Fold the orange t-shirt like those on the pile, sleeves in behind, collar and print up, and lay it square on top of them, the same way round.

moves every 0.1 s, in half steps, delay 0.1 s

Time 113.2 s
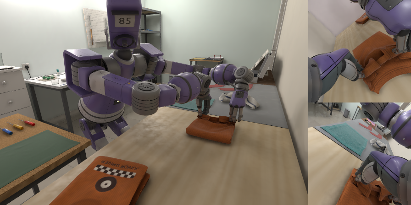C519 R558591460500600500550500587000t513536625i521548625m502550625r487547621e491546392 L592591441500600500550500587000t516463625i522447626m507450626r487453622e564549519

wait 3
Rt507539480i497478488 Lt504461480r500499500
Rt505529487i498487493m502496496r500505501 Lt502472487i498515494m498506495r500495501
Rt503508496i500504499m501507499r500511501 Lt500493496i499499498m498494499r500490500
Rt502493499i499516501m501515500r500514500 Lt499508499i499488499m499489498r500479502
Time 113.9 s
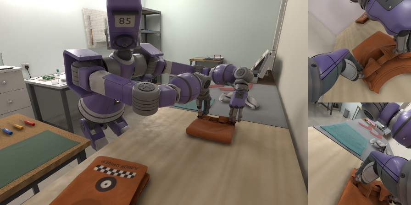C519 R558591460500600500550500587000t513536624i522548625m503551625r487548621e491546392 L592591441500600500550500587000t516463625i523447626m506450626r487452622e564549519

Rt502489501i498517501m501514501r500515500 Lt499512500i498485500m499486500r500484500
Rt501487502i498516500m501511501r501509500 Lt500513501i498487499m499487500r500492499
Rt500494501i499506500m500504500r500506500 Lt500505501i499495500m499494501r500498499
Rt500499500m499500500r500502500 Li500500499
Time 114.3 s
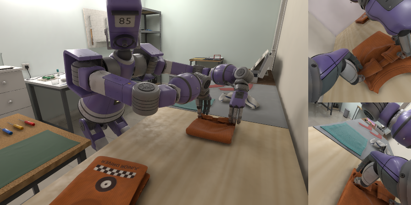C519 R558591460500600500550500587024t515528624i522566625m504567625r487565622e491546392 L592591441500600500550500587024t515473624i521433626m504434625r487433622e564549519

R502500501m500499500 Lt500499500
R505500504503500499500i500499500 L502502507501500498500
R507502509 L504502512503500497500
R510504513505500498500 L505502515505500498500
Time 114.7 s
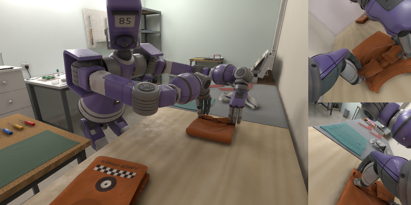C519 R559591461501600501550499587026t515526624i521567625m504567625r487567622e491546393 L592591441501600501550499587026t515473625i521433625m504433625r487433622e564549520

R510504513505500498500e504496506 L502502516505500498500
R511502511506500496500e507490505 L504504517505500498500
R511502511e505490504 L504504517505500498500
R511502511505502498500e504500506 L504504517505500498500
